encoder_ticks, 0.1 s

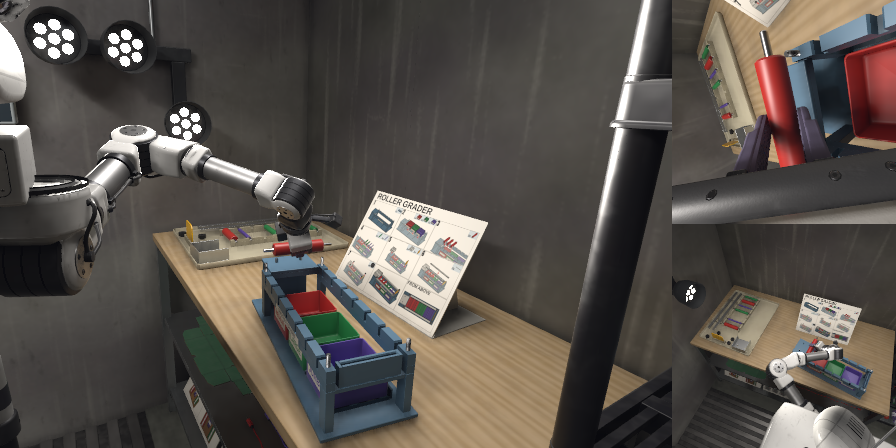R joints -67 109 93 122 119 98 -40, 726 184 190, 36 64 -68, -10 -70 -71, 29. Torso joints 637. Base. Camera 291 -691 516, 51 82 -27, 86 -52 4
1282,3284,3111,3437,3399,3160,1595,29,637,0,0,2048

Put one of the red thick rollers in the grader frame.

1281,3285,3110,3438,3399,3160,1595,1,637,-5,-10,2048
